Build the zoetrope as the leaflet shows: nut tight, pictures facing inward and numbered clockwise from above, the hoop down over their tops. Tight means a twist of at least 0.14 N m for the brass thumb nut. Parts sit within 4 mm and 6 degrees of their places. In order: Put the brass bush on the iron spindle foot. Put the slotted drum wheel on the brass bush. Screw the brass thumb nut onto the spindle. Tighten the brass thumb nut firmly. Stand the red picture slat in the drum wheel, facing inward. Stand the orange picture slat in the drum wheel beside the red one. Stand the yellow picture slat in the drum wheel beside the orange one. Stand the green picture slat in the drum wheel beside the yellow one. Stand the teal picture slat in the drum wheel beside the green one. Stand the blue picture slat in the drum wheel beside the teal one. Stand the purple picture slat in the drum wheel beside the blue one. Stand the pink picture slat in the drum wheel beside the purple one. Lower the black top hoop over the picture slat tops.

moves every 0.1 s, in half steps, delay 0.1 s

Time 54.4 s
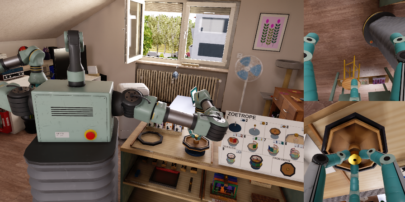C520 R573650521503600502490498599022t500482646i517510645m483510646e571600450 L351607529500600500600500509142t500582647i571459647m429459647e294571495

R498498498500572500500t501509496i487493494m510492495e499512508
Rt501510496i486493493
Rt501510496
Rt501509496
Rt501510496
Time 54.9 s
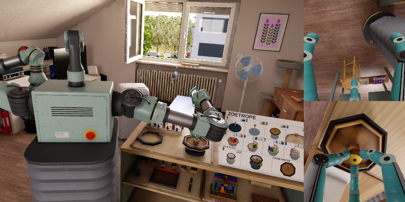C520 R573650521503600501521498598022t500482646i516510645m483510646e570602451 L351607529500600500600500509142t500582647i571459647m429459647e294571495

Rt501508497i489493495m509493496
R500500498500498500500t500503498i495497498m504497498
R500500498500492500500t500499500i501500500m499500500
R500500498500458500500t500498500i501501500m498501500
R500500498498414502500t500497500i502502500m497502500
R500498498496374501500t500496500i503502500m497502500e506472501
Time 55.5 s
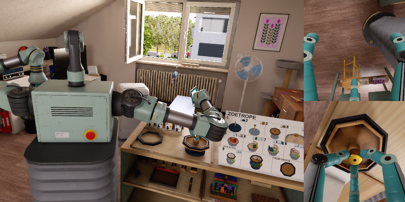C520 R573651521503600501496499600028t500479646i519512646m480511646e571600450 L351607529500600500600500509142t500582647i571459647m429459647e294571495

R498496498496352501500i503501500m497502500
R498496498496344501500
R498496500498340502500t500498500e505468505
R498496500498338502500t500498500i501500500
R498496500498338502500t500498500i501500500m499500500e503478505
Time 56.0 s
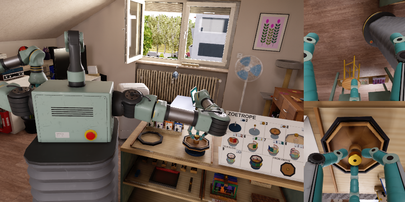C520 R573651521501600500417501556034t500475646i521513646m478513646e572594450 L351607529500600500600500509142t500582647i571459647m429459647e294571495

R498496498498338502500
R498496498500338502500
R498498498500338502500i501500500e503476507
R498498498500338500500
R498498498500338500500
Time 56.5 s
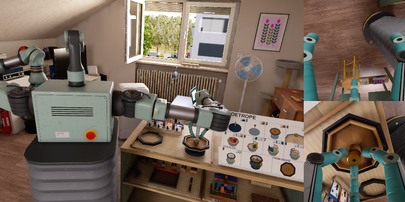C520 R573651521500600500412500453036t500474646i523513646m477513646e572589451 L351607529500600500600500509142t500582647i571459647m429459647e294571495

R498496498500338500500e502482502
R498496498500338500500
R498496498500338500500
R498496498500338500500e501484506
R498496498502338500500
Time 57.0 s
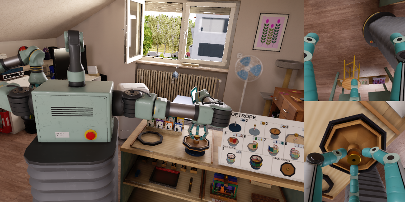C520 R573651521500600500500500400036t500474646i523513646m477513646e572585451 L351607529500600500600500509142t500582647i571459647m429459647e294571495

R498496498502338500500
R498496498502338500500e501484506
R498498498500338500500
R498498498500338500500e501488506
R498498498500338500500
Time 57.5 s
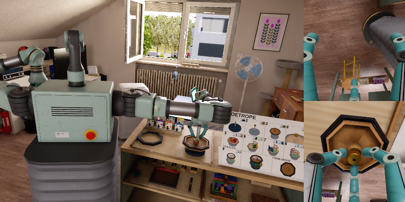C520 R573651521500600500588500453036t500474646i523513646m477513646e572582451 L351607529500600500600500509142t500582647i571459647m429459647e294571495

R498496498500338500500
R498496498500338500500e501488506
R498496498500342500500
R498498498500378500500
R498498498500424500500
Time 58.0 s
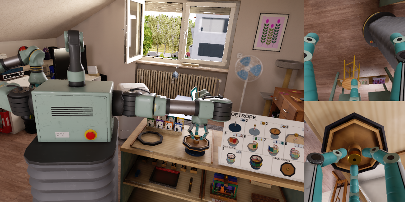C520 R573651521500600500585500553036t500474646i523513646m477513646e572579451 L351607529500600500600500509142t500582647i571459647m429459647e294571495

hold
hold
hold
hold
R498496498500502500500t500501500i499500500m502499500
R498496498500506500500t500504500i497498500m504498500
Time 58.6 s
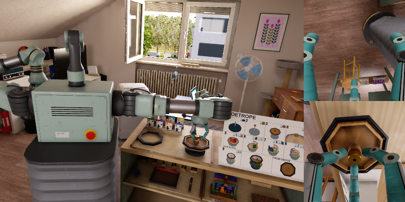C520 R573651521500600500576500565036t500474646i523513646m478513646e572579451 L351607529500600500600500509142t500582647i571459647m429459647e294571495

hold
R498496498500514500500t500504500i497498500m504498500
R498498498500546500500t500504500i496498500m504498500
R498498498500584500500e502514500
R498498498500616500500t500499500i500501500m501500500
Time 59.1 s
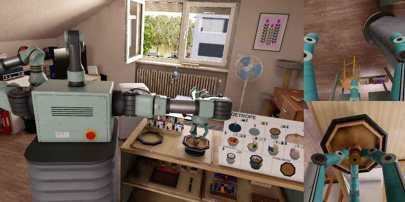C520 R573651521500600500591500542025t500480646i519510647m483510647e572579451 L351607529500600500600500509142t500582647i571459647m429459647e294571495

R500496498500636498500t500503499i495498498m505497498
R500496498500644498500t500507497i490495495m510493495
R498496498500648498500t500510496i487493494m513492493e502514500
R498496500500650500500
R498496498500650500500
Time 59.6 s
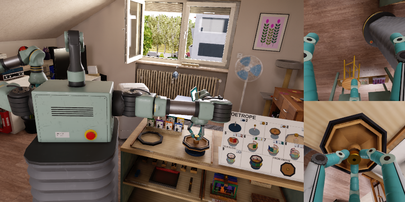C520 R573651521500600500591500459022t500480646i517509646m484510646e572582451 L351607529500600500600500509142t500582647i571459647m429459647e294571495

R498496498500650500500m511493494e500518500 Le502498502
R498496498500650498500
R498496498500650498500
R500496498500650498500e499516504
R500496498500650500500
